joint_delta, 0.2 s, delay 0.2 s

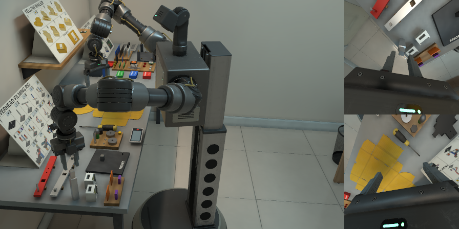R joints 128 33 -112 128 -71 25 -126, 420 -220 247, -1 0 -100, 78 62 0, 110. L joints 122 41 -129 105 -68 18 85, 515 343 172, 0 0 -100, -91 -42 0, 34. Torso joints 680. Base. Camera 338 1418 1002, -16 -85 -50, -99 16 4

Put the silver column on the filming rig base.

L494503499501504493502500
